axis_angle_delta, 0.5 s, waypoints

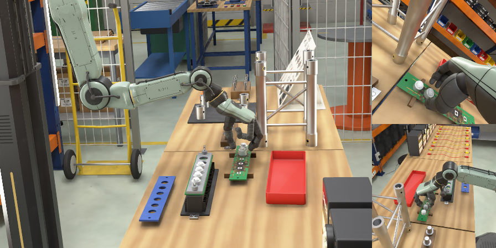R 615 17 56, -1 0 -100, 100 -9 -1, 39, tips 19 27 149, 31 85 150, 8 85 150, -14 48 80. Camera 616 -1909 736, -9 95 -30, 100 8 -6

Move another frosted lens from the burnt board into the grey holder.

position: 0.0 0.0 -1.0; rotation: 0.26 -0.95 -0.18 0.1; gripper: 0.5; thumb: 0.0 0.9 -0.1; index: 0.0 -1.1 -0.1; middle: 0.0 -1.1 -0.1; ring: 0.0 0.0 0.0
